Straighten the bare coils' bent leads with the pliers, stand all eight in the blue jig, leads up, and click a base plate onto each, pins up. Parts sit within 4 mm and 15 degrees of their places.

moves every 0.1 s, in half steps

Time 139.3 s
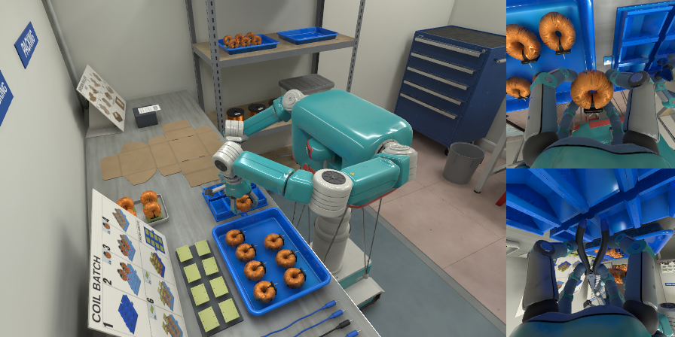C536 R477680473496571429560445441041t500468622i538500622m500522621r481500621e476681570 L488671439514597521408505539056t500536623i534500623m500467623r465500623e546625396

Rt499511496i478514494m490470479r537505467 L471482502501442490500i474499490m501525490r527499490
Rt499511496i478514494m490470479r537505467 L470482500501442490500i474499490m501525490r527499490
Rt499511497i478514494m490470480r537505467 L470482500501442490500i474499490m501525490r527499490
Rt499511497i478514494m490470480r537505467 L470482500501442490500i474498490m501525490r527498490
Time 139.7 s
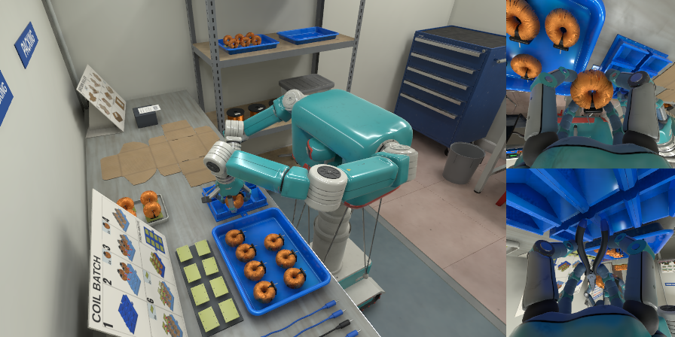C536 R477680473496571429560445441041t500468622i538500622m500522621r481500621e476681570 L482668439512596527401512502056t500536623i534500623m500467623r465500623e544624400

Rt499511497i478514494m490469480r537505467 L470482500502442492500i474498490m501525490r527498490
Rt499511497i478514494m490470480r537505467 L473484501502444492500i474498490m501525490r527498490
Rt499511497i478514494m490470480r537505467 L478484501502452492500i474498490m501525490r527498490
Rt499511496i478514494m490470479r537505467 L482486501502460492500i474498490m501525490r527498490
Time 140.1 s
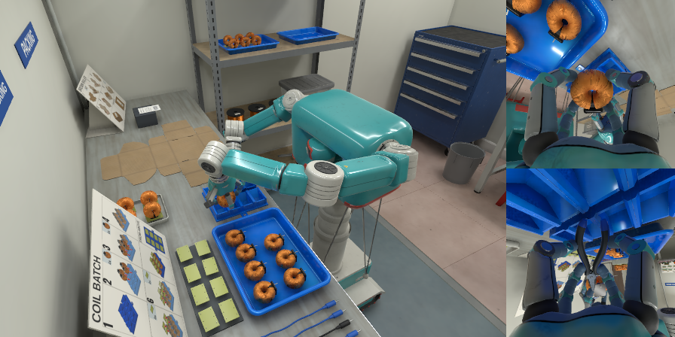C536 R477680473496571429560445441041t500468622i538500622m500522621r481500621e476681570 L475665440505594533411520458056t500536623i534500623m500467623r465500623e542623403

Rt499511496i478514494m490470480r537505467 L487488501502472495500i474498490m501525490r527498490
Rt499511496i478514494m490470480r537505467 L491492500501482497500i474498490m501525490r527498490
Rt499511497i478514494m490470480r537505467 Li474498490m501525490r527498490
Rt499511497i478514494m490470480r537505467 L501494502500496500500i474498490m501525490r527498490
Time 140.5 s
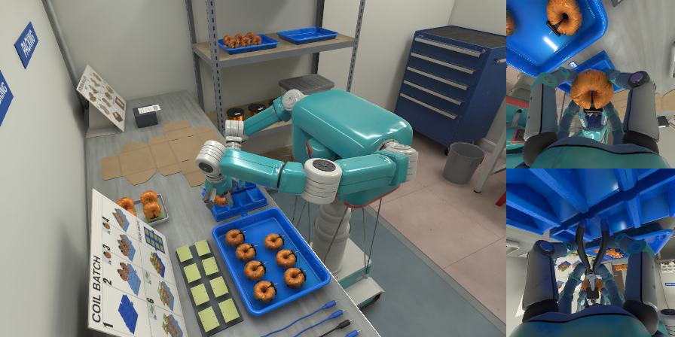C536 R477680473496571429560445441041t500468622i538500622m500522621r481500621e476681570 L473664440503594535419522446056t500536623i534500623m500467623r465500623e541622404

Rt499511497i478514494m490470480r537505467 L503494501i474498490m501525490r527498490
Rt499511497i478514494m490470480r537505467 Li474498490m501525490r527498490
Rt499511496i478514494m490470480r537505467 Li474498490m501525490r527498490
Rt499511496i478514494m490470480r537505467 Li474498490m501525490r527498490
Rt499511496i478514494m490470480r537505467 Li474498490m501525490r527498490
Rt499511497i478514494m490470480r537505467 Li474498490m501525490r527498490
Rt499511497i478514494m490470480r537505467 Li474498490m501525490r527498490
Rt499511497i478514494m490470480r537505467 Li474498490m501525490r527498490
R504494498t499511497i478514494m490470480r537505467 Li474498490m501525490r527498490
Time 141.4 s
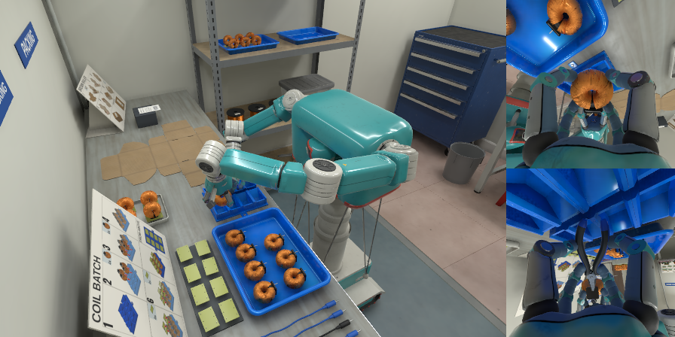C536 R477680473496571429560445441041t500468622i538500622m500522621r481500621e476681570 L473664440503594535419523445056t500536623i534500623m500467623r465500623e542622404

R506482483501500502500t499511496i478514494m490470480r537505467 Li474498490m501525490r527498490
R509468463t499511496i478514494m490470480r537505467 Li474497490m501525490r527497490
R510458449499498503500t499511496i478514494m490470480r537505467 Li474497490m502525490r527497490
R508454445t499511497i478514494m490470480r537505467 Li474497490m502525490r527497490
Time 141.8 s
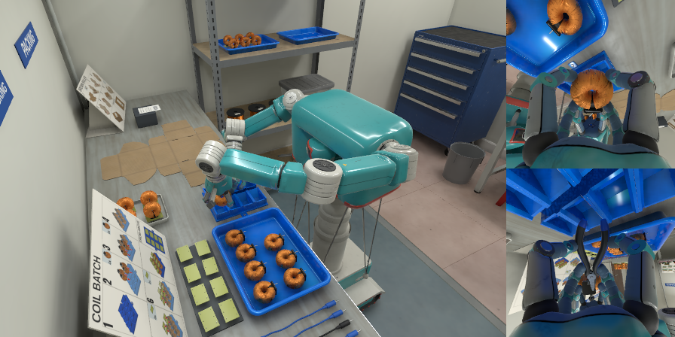C536 R478676467495571430560446441041t500468622i538500622m500522621r481500621e474678562 L473664440503594535419522445056t500536623i534500623m500467623r465500623e542622404

R502458453t499511497i478514494m490470480r537505467 Li474497490m502525490r527497490
R497468465501500502500t499511497i478514494m490470480r537505467 Li474497490m502525490r527497490
R491482484t499511497i478514494m490470480r537505467 Li474497490m502525490r527497490
R487490498t499511496i478514494m490470480r537505467 Li474497490m502525490r527497490
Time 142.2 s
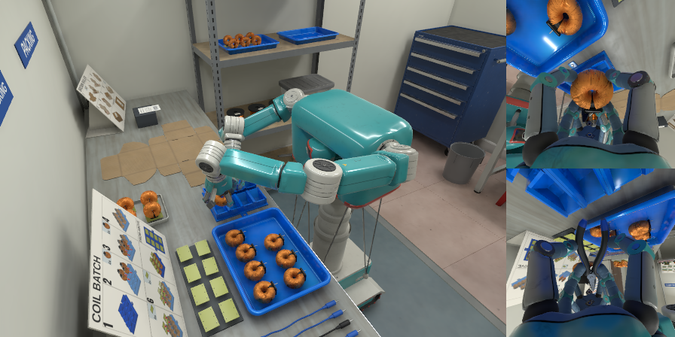C536 R478668458495571430561447442041t500468622i538500622m500522621r481500621e472672553 L473664440503594535419522445056t500536623i534500623m500467623r465500623e542622404

R487494505t499511496i478514494m490470480r537505467 Li474497490m502525490r527497490
R487496505t499511496i478514494m490469479r536505467 Li474497490m502525490r527497490
R489496504t499511496i478514494m490469479r536505467 Lt500481494i475497491m502524491r527497490
Rt499511496i478514494m490469479r536505467 Li475497491m502524491r527497490
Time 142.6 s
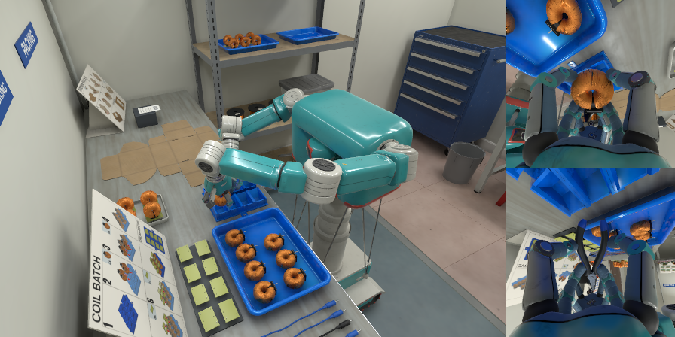C536 R476668458495571430563447443041t500468621i538500623m500522621r481500621e472672554 L472664440502594535420523445056t500537623i534500623m500468622r465500623e541622404

Rt499511497i479514494m490469479r536505467 Li475497491m502524491r527497490
Rt499511497i478514494m490469479r536505467 Li475497491m502524491r527497490
Rt499511497i478514494m490469479r536505467 Li475497491m502524491r527497490
Rt499511496i479514494m490469479r536505467 Li475497491m502524491r527497490
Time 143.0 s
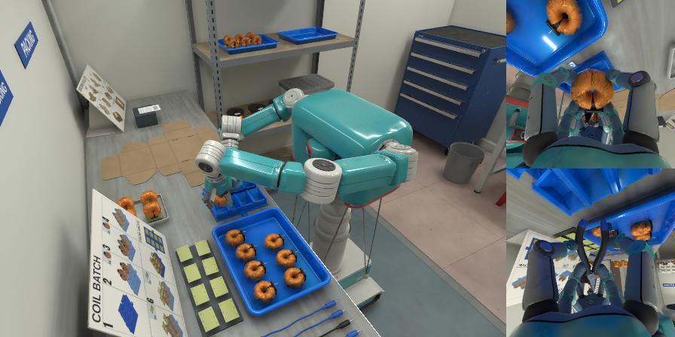C536 R476668458495571430563447443041t500468622i538500623m500522621r481500621e472672554 L472664439502594535420523444056t500537623i534500623m500468622r465500623e541622404

Rt499511496i479514494m490469479r536505467 Li475497491m502524491r527497490
Rt499511496i479514494m490469479r536505467 Li475497491m502524491r527497490
Rt499511497i479514494m490469479r536505467 Li475497491m502524491r527497490
Rt499510497i479514494m490469479r536505467 Li475497491m502524491r527497490
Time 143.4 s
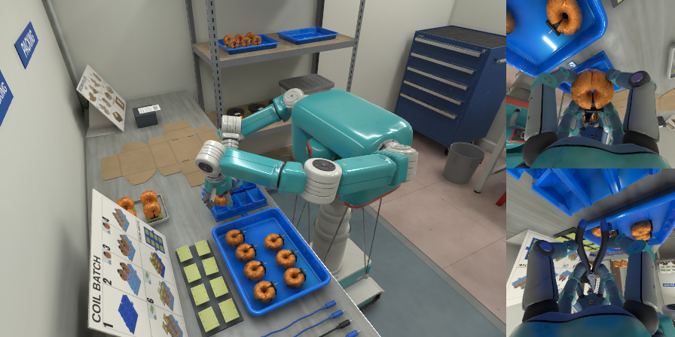C536 R476668458495571430563447443041t500468621i538500623m500522621r481500621e472672554 L472664439502594535420523444056t500537623i534500623m500468622r465500623e541622404

Rt499510497i479514494m490469479r536505467 Li475497491m502524491r527497490
R493496504498504496500t499511497i479514494m490469479r536505467 Li475497491m502524491r527497490
R491496505500506496500t499511497i479514494m490469479r536505467 Li475497491m502524491r527497490
R491496505t499511497i479514494m490469479r536505467 Li475497491m502524491r527497490
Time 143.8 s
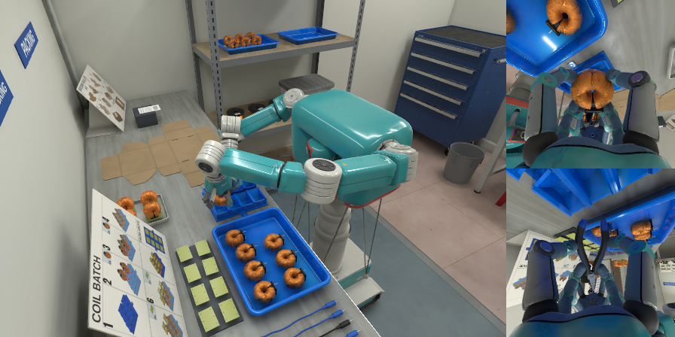C536 R476668458496571430562446442041t500468622i538500623m500522621r481500621e472672554 L472664440502594535420523444056t500537623i534500623m500468622r465500623e541622404

Rt499511496i479514494m490469479r536505467 Li475497491m502524491r527497490
Rt499511496i479514494m490469479r536505467 Li475497491m502524491r527497490
Rt499511496i479514494m490469479r536505467 Li475497491m502524491r527497490
Rt499510497i479514494m490469479r536505467 Li475497491m502524491r527497490
Rt499510497i479514494m490469479r536505467 Li475497491m502524491r527497490
Rt499510497i479514494m490469479r536505467 Li475497491m502524491r527497490
Rt499511497i479514494m490469479r536505467 Li475497491m502524491r527497490
Rt499511497i479514494m490469479r536505467 Li475497491m502524492r527497490
Rt499511497i479514494m490469479r536505467 Li475497491m502524492r527497490
